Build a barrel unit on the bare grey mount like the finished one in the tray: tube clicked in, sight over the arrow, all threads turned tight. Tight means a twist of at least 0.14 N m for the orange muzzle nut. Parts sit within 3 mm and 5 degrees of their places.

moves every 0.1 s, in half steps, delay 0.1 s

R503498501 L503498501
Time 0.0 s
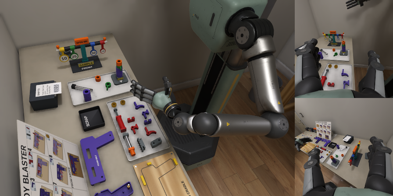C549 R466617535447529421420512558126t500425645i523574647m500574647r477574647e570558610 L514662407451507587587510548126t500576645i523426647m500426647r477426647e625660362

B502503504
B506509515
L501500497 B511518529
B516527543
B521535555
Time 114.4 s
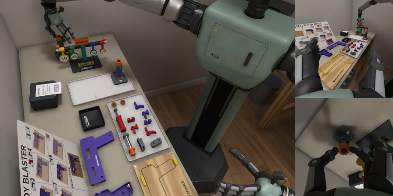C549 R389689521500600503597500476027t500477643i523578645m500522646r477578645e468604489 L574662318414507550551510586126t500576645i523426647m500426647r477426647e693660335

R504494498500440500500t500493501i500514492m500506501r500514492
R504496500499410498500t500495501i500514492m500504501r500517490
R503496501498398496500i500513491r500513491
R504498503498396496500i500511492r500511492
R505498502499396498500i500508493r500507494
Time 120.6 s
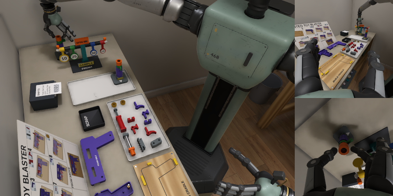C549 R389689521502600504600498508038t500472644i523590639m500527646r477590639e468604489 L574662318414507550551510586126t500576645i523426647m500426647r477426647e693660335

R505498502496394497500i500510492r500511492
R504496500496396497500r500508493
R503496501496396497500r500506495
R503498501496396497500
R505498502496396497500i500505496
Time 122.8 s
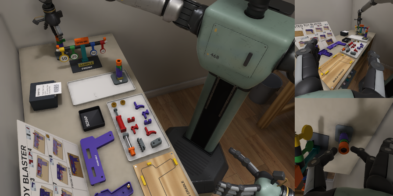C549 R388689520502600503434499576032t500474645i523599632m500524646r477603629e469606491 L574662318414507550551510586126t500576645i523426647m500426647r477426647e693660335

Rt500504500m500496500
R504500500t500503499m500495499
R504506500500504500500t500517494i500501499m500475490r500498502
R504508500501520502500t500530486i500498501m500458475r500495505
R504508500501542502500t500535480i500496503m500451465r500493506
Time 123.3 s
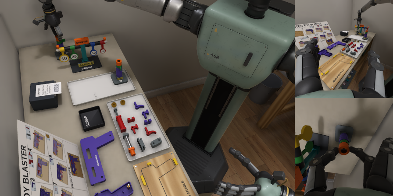C549 R388690520502600504439498579022t500479644i523597634m500519645r477601631e469606491 L574662318414507550551510586126t500576645i523426647m500426647r477426647e693660335

R503506501501566502500t500534481i500495504m500452466r500493506
R503506501502582504500i500497502m500451466r500494505
R503506501504590503500i500498501r500493505
R503506501504592503500i500498501
R503506501502592504500i500496502
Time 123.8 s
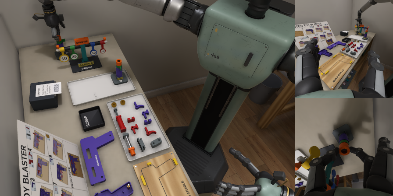C549 R388690520502600504508496600021t500481643i523590639m500520645r477591639e468604489 L574662318414507550551510586126t500576645i523426647m500426647r477426647e693660335

R503508501502592504500i500495503m500450465r500496502
R503508501503592501500i500494503r500496502
R503508501503592501500i500495503m500450466r500496502
R503508501501590502500i500496502r500495503
R503508501502592504500i500496502r500495503
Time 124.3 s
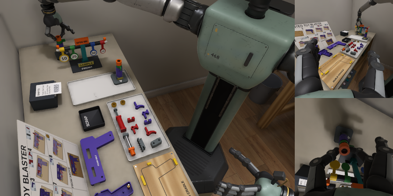C549 R388690520502600503580497559021t500481643i523583643m500520645r477585642e468606489 L574662318414507550551510586126t500576645i523426647m500426647r477426647e693660335

R503506501503592501500
R504506500503592501500
R503508501503588501500
R503506501503578501500i500498501m500450465
R504506500501562502500
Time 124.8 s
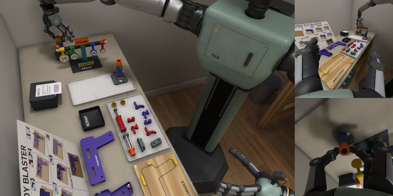C549 R388690520503600504599498483021t500481643i523580645m500520645r477581644e467608488 L574662318414507550551510586126t500576645i523426647m500426647r477426647e693660335

R503506501501536502500
R503506501500514500500
hold
hold
R503496501t500528486m500455472
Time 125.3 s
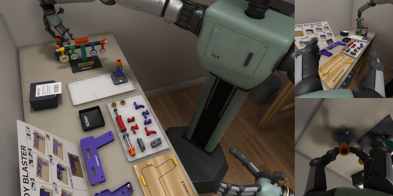C549 R388690521502600503595499468021t500481643i523579645m500520645r477581644e467609488 L574662318414507550551510586126t500576645i523426647m500426647r477426647e693660335

R503492501t500512495m500479492
R503494501t500499500m500499500
Rm500501500
hold
R504496498501498502500t500500499
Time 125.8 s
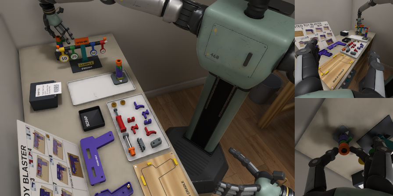C549 R388689521503600503595499468026t500478643i523579645m500522646r477581644e467608488 L574662318414507550551510586126t500576645i523426647m500426647r477426647e693660335

R504496498500488500500t500499500m500501500e501488502
R504496500499470498500t500495500i500506497m500504500r500505497
R504496503499440498500t500493501i500514492m500505500r500512493
R505498502497412499500i500514492r500516489
R504496500496398497500t500496501i500513491r500514490
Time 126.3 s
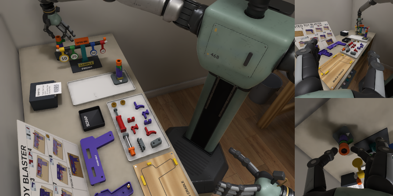C549 R388689521502600504599497511036t500473644i523590639m500527646r477592638e468604489 L574662318414507550551510586126t500576645i523426647m500426647r477426647e693660335

R504496500496396497500t500498501i500511492r500508493
R504498503496396497500i500509493m500501501r500507494
R504498503496394497500i500506495r500507494
R505498502496396497500r500506495
R504498500495396498500i500501499e500506504
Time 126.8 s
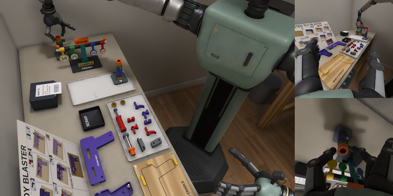C549 R388689521502600504545496589040t500471645i523601631m500528647r477601631e469605490 L574662318414507550551510586126t500576645i523426647m500426647r477426647e693660335

R504498500496396497500i500503498
R504496498496396497500e500504500
R503496501496394497500i500502498e500502500
R502496499495400498500e501502502
R504498500496426497500
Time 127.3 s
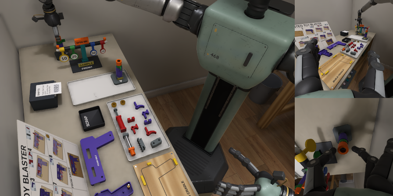C549 R388689521502600503451498587040t500471645i523603629m500528647r477603629e469605491 L574662318414507550551510586126t500576645i523426647m500426647r477426647e693660335

R504498500499456498500e499504498
R504498500500480500500
R504496498
R502496499500500500500
hold
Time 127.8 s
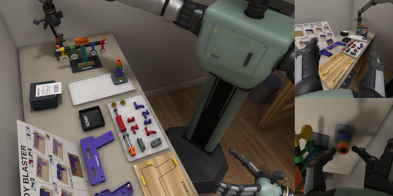C549 R388689520502600503434499576040t500471645i523603629m500528647r477603629e469606491 L574662318414507550551510586126t500576645i523426647m500426647r477426647e693660335

hold
hold
R504496500t500502500m500498500
R504496498500496500500t500505500m500494500
R503494496500494500500
R503496496500496500500t500505500m500494500
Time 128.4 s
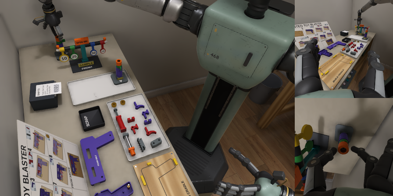C549 R388689520503600503433499574032t500474645i523603629m500524647r477603629e469606491 L574662318414507550551510586126t500576645i523426647m500426647r477426647e693660335

Rt500505500m500495500
Rt500501500m500498499
Rt500511496i500497503m500482493r500499501
R504504500t500524489i500494505m500463480r500496503
R504510500t500535481i500494505m500452467r500493506
R504510500i500494505m500453468r500494505
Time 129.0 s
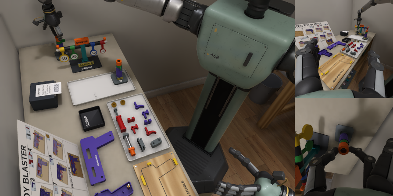C549 R388690520502600503432499574022t500479644i523599632m500519645r477600632e468607491 L574662318414507550551510586126t500576645i523426647m500426647r477426647e693660335

R504510503500502500500t500534481i500494505m500452466r500494505
R504508503i500494505m500451466r500494505
R504506503500502500500i500493505r500494505
hold
hold
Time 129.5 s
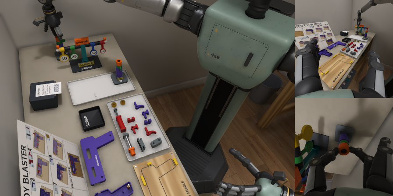C549 R388690520502600504433499574021t500480643i523591639m500519645r477591639e468607491 L574662318414507550551510586126t500576645i523426647m500426647r477426647e693660335

R503496501t500526488m500460477
R504492503t500509497i500501499m500485495r500502499
Rt500499500m500499500r500503498
Rm500500499
Rm500500499
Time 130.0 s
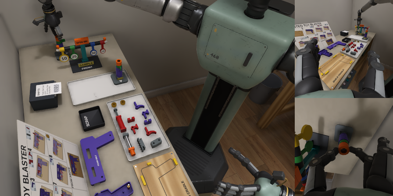C549 R388689520502600504433499575025t500477644i523589639m500520646r477590640e469606491 L574662319414507550551510586126t500576645i523426647m500426647r477426647e693660335

Rt500500499i500501500m500500499
Rt500498500m500501500
Rt500495500i500504497m500505500r500504497
Rt500493501i500507494m500507501r500506495
Ri500508494m500505501r500505496
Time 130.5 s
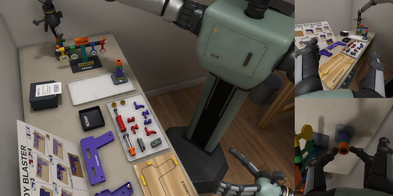C549 R388689520502600503433499575032t500474643i523592638m500524646r477592638e469606491 L574662318414507550551510586126t500576645i523426647m500426647r477426647e693660335

Rt500497501i500508493
Ri500506495r500510491
hold
Ri500504496r500508493
Rr500506495
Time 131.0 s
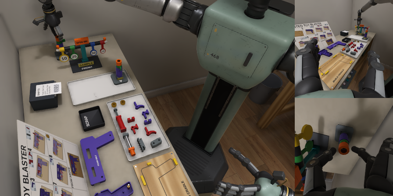C549 R388689520502600503433499575039t500470644i523599632m500528646r477597634e469606491 L574662318414507550551510586126t500576645i523426647m500426647r477426647e693660335

hold
Rt500501500i500503497m500499500r500505496
R504494500t500504500m500495500
Rt500508500m500492500
Rt500510500m500494500
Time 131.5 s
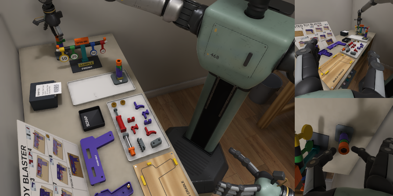C549 R388689520502600503433499575035t500472644i523599632m500525646r477601630e469605491 L574662318414507550551510586126t500576645i523426647m500426647r477426647e693660335

Rt500509498i500503498m500487496r500500499
Rt500520492i500500499m500468485r500498502
R503498501t500531483i500497502m500453469r500495504
R503504501t500534481i500494505m500451466r500494505
R504510500500504500500t500535480i500494505m500451465r500493505
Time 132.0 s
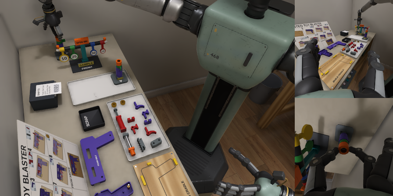C549 R388689520502600503433499575022t500479644i523598633m500519645r477597634e469606491 L574662318414507550551510586126t500576645i523426647m500426647r477426647e693660335

R504514500500522500500i500494505r500493505
R503510501501542502500t500534481i500493505
R503508501501564502500t500533482r500494504
R503508501501582502500
R503508501501590502500
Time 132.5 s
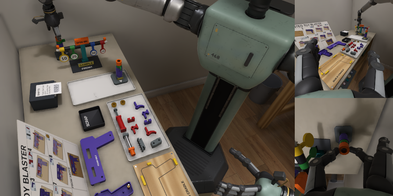C549 R388690520502600503465497593021t500480643i523589640m500519645r477588640e468605490 L574662318414506550551510586126t500576645i523426647m500426647r477426647e693660335

R503508501502590504500
R503508501504580503500
R503508501503562501500
R503508501500540500500
R503508501500518500500
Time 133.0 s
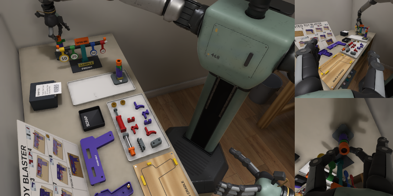C549 R388690520502600504533496594021t500480643i523588640m500519645r477586642e468604489 L574662318414506550551510586126t500576645i523426647m500426647r477426647e693660335

hold
hold
hold
R503514501
R503518501500502500500
R503518501500512500500
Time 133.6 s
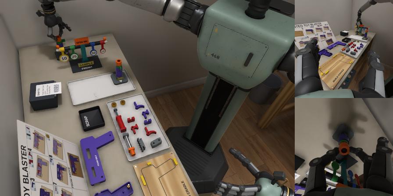C549 R388690520502600504537496593021t500481643i523588640m500520645r477586642e468604489 L574662318414506550551510586126t500576645i523426647m500426647r477426647e693660335

R503516501500520500500
R503516501499524498500
R503518501499524498500
R503518501500524500500
R503516501500526500500
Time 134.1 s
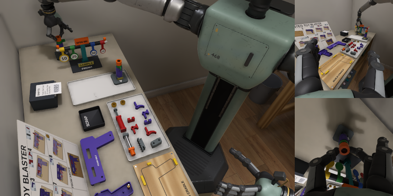C549 R388690520502600504553496585021t500481643i523588640m500520645r477586642e468606489 L574662318414506550551510586126t500576645i523426647m500426647r477426647e693660335

R503516501498524501500
R504518503500526500500
R504518503500526500500
R504516503500522500500
R504516503500514500500
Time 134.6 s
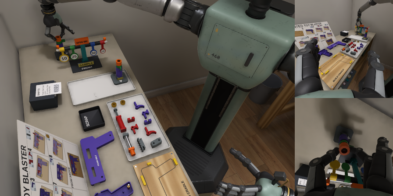C549 R388690520501600504571496571021t500481643i523588640m500520645r477586642e468606488 L574662318414506550551510586126t500576645i523426647m500426647r477426647e693660335

hold
hold
R504516503497504499500
R504518503497512499500
R504518503499518498500
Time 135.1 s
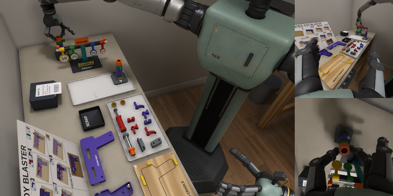C549 R388690520501600504574497567021t500481643i523588640m500520645r477586642e468606488 L574662318414506550551510586126t500576645i523426647m500426647r477426647e693660335

hold
hold
hold
hold
R501502502t500523490m500463481
R504502503t500506498m500490497
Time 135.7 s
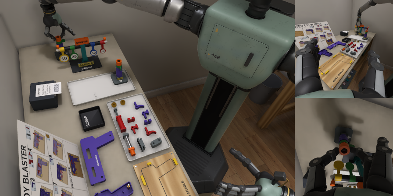C549 R388690520502600504578496562021t500481643i523588640m500520645r477586642e468607488 L574662318414506550551510586126t500576645i523426647m500426647r477426647e693660335

R504504503t500500499m500499500
Rt500499500m500499500
Rm500499500
R505500502t500499500m500500499
R505494502t500497500m500503500
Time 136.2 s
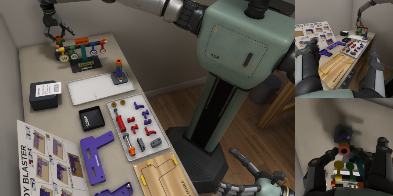C549 R388690520502600503578496562026t500478643i523588640m500522646r477586642e468606488 L574662318414507550551510586126t500576645i523426647m500426647r477426647e693660335

R503484501t500491501i500506496m500509500r500507495
R503470501501500502500t500485501i500508494m500512500r500509494
R504460500502500504500t500489501m500509500r500510493
R509458496502502508500i500504497r500509493
R515458495503502512500t500498501i500505496m500502501
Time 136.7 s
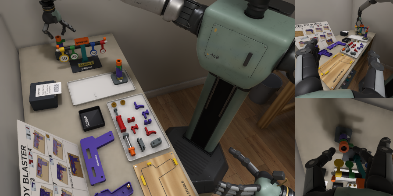C549 R388685520501600504579497562049t500466644i523594637m500533646r477596635e469598489 L574662318414507550551510586126t500576645i523426647m500426647r477426647e693660335

R521460497505500515500i500504497
R523464498507500519500i500504497r500506494
R524466495507500519500i500504497
R525466492508500521500i500504496r500504496e546430531
R527466492508500523500i500504496r500502498e555432532
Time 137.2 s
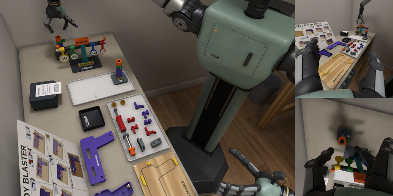C549 R393676519485598509578506562052t500465645i523599633m500534647r477598633e480576498 L574662319414507550551510586126t500576645i523426647m500426647r477426647e693660335

R535458490511502528500
R539458488512502530500r500505495
R531466492509500524500
R520480495505500515500
hold
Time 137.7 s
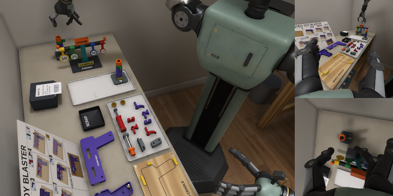C549 R400666516462591518575519563052t500465645i523602629m500534647r477597634e496562506 L574662318414506550551510586126t500576645i523426647m500426647r477426647e693660335

R502498499
hold
hold
hold
hold
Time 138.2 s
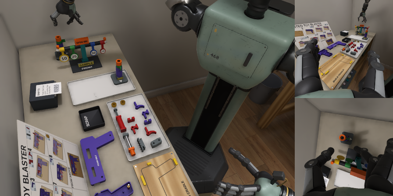C549 R400666516461590518575520563052t500465645i523602629m500534647r477598633e496562506 L574662318414507550551510586126t500576645i523426647m500426647r477426647e693660335

hold
hold
hold
hold
hold
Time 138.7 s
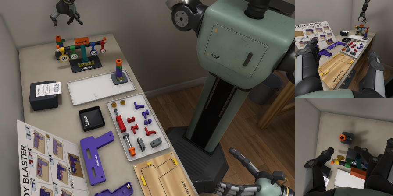C549 R400666516461590518575520563052t500465645i523602629m500534647r477598633e496562506 L574662318414507550551510586126t500576645i523426647m500426647r477426647e693660335

hold
hold
hold
hold
hold
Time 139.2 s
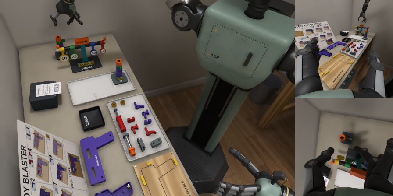C549 R400666516461590518575520563052t500465645i523602629m500534647r477598633e496562506 L574662318414507550551510586126t500576645i523426647m500426647r477426647e693660335

done
